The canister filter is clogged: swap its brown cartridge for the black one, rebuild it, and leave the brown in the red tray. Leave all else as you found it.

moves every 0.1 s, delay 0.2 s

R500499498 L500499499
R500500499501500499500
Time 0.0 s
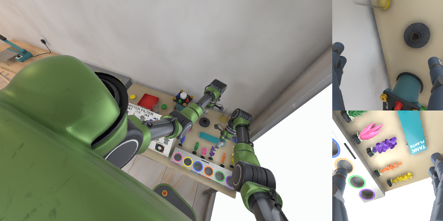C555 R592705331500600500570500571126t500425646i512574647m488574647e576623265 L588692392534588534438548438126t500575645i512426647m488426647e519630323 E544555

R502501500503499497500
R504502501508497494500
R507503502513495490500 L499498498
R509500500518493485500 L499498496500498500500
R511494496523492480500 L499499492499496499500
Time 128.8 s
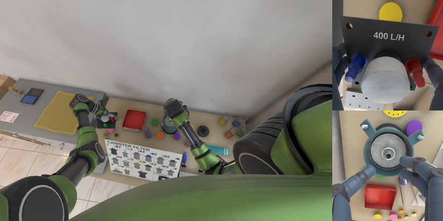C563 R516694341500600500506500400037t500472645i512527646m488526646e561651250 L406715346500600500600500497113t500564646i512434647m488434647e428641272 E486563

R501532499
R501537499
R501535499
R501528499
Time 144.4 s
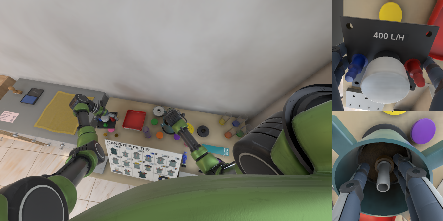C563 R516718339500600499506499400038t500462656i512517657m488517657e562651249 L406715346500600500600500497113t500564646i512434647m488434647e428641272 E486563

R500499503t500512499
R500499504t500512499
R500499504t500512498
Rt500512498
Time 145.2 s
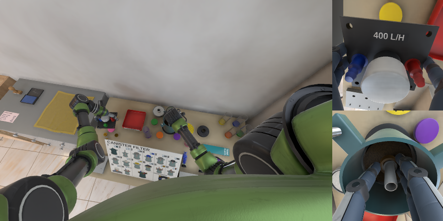C563 R516718341500600499506499400024t500481655i512522657m488522658e561651250 L406715346500600500600500497113t500564646i512434647m488434647e428641272 E486563

hold
R501499499
R501497499
R501493499
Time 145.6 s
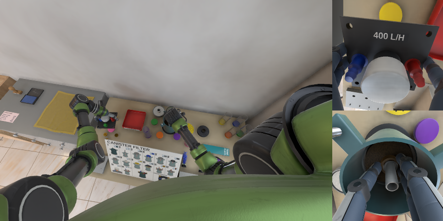C563 R516718341500600499506499400023t500482655i512522657m488523658e561651250 L406715346500600500600500497113t500564646i512434647m488434647e428641272 E486563

R501487499
R500480499
R500473499
R500468499
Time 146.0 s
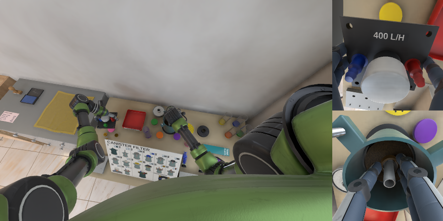C563 R516715341500600499506499400023t500482655i512522657m488523658e561651250 L406715346500600500600500497113t500564646i512434647m488434647e428641272 E486563

R501467499
R501470499
R501477499
R501485499
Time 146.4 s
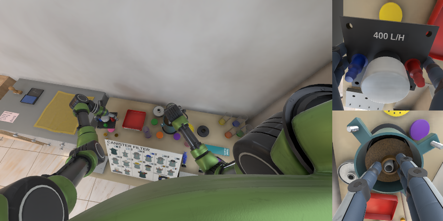C563 R516706341500600499506499400023t500482655i512522657m488523658e562651249 L406715346500600500600500497113t500564646i512434647m488434647e428641272 E486563

hold
hold
hold
hold
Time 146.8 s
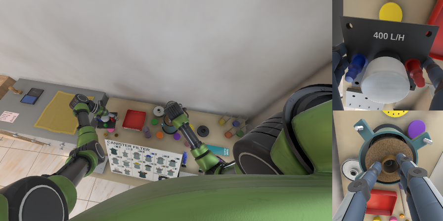C563 R516701341500600499506499400023t500482655i512522657m488523658e561651249 L406715346500600500600500497113t500564646i512434647m488434647e428641272 E486563

R500494499
R500487499
R498477499
R494471500500499500500
R483473502500497500500
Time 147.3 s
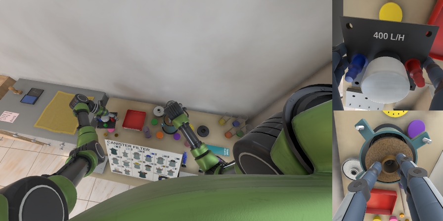C563 R516699341500600499506499400023t500482655i512522657m488523658e561651250 L406715346500600500600500497113t500564646i512434647m488434647e428641272 E486563

R471481504500495500500
R456489507500493500500
R444495509500492500500
R435499510500491500500
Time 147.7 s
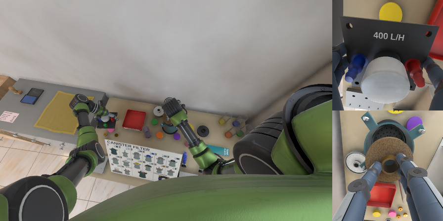C563 R511692342500600499508499400023t500482655i512522657m488523658e559652253 L406715346500600500600500497113t500564646i512434647m488434647e428641272 E486563

R431503510500490500500
R431511510500490501500
R434520510500490501500
R438531509500491501500
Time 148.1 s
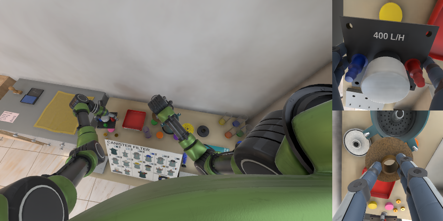C563 R493692345501600499517499402023t500482655i512522657m488523658e551651264 L406715346500600500600500497113t500564646i512434647m488434647e428640272 E486563

R442539508500492501500
R445544508501492501500
R446545508501492501500
R446542508501492501500
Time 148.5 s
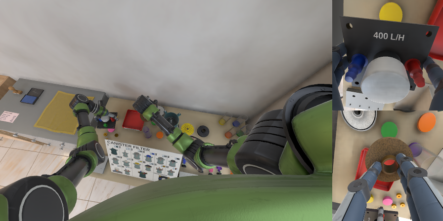C563 R470702349501600499528499404023t500482655i512522657m488523658e537648275 L406715346500600500600500497113t500564646i512434647m488434647e428641271 E486563

R449536508500492501500
R459527506500494501500
R471519504500495501500
R484510502 Lt500455500i500536502m500536502
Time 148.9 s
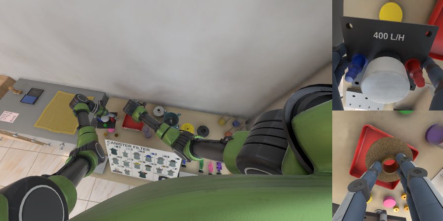C563 R455714352501600499536499407023t500482655i512522657m488523658e527644282 L406715346500600500600500497113t500564646i512434647m488434647e428641271 E486563

hold
hold
hold
hold
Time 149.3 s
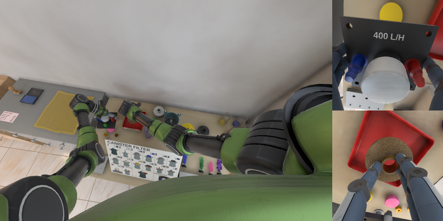C563 R447719353501600499540499408023t500482655i512522657m488523658e520639286 L406715346500600500600500497113t500564646i512434647m488434647e429641271 E486563

hold
R501503499499500500500t500506499i500496499m500495499
R502508499498500499500
R502516498496500499500
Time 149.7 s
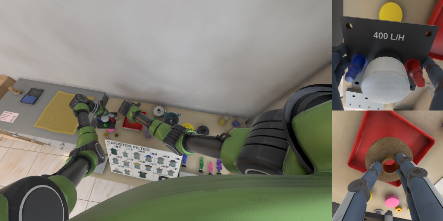C563 R447719353500600499540499408024t500482655i512522657m488523658e520639286 L406715346500600500600500497113t500564646i512434647m488434647e429641271 E486563

R503523498495500499500
R503526498495500499500i500495500
R502525499t500504499i500496500m500497500
R502519498
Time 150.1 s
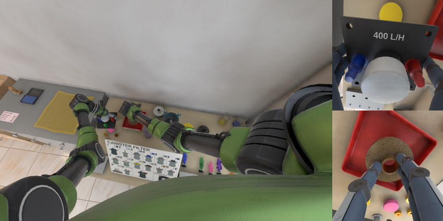C563 R447725353502600494540494408024t500482655i512523657m488523657e516636290 L406715346500600500600500497113t500564646i512434647m488434647e428641271 E486563

R502513498
R502506498500500500500
hold
hold
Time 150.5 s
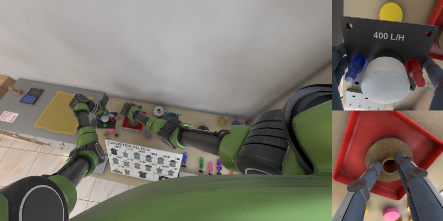C563 R447731353502600493540493409025t500482655i512523657m488524658e514634292 L406715345500600500600500497113t500564646i512434647m488434647e429641271 E486563

Ri500497500
hold
hold
Rt500495501i500499500m500499500
Rm500499500
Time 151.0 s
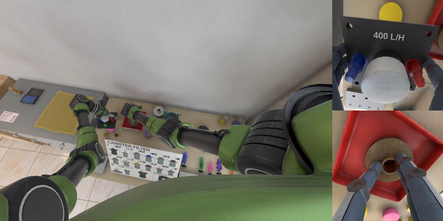C563 R448731353502600493540493409025t500482655i512523658m488524658e513633292 L406715346500600500600500497113t500564646i512434647m488434647e429641271 E486563

Rt500495501m500499500
Rt500495500i500501500m500501500
Rt500495500i500501500m500501500
Rt500495500
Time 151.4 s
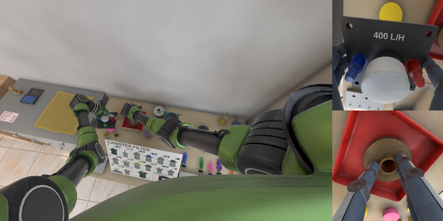C563 R447731353502600493540493409029t500477656i512522658m488523658e513633292 L406715346500600500600500497113t500564646i512434647m488434647e429641271 E486563

Rt500495500
Rt500495500
Rt500495500
Rt500495500
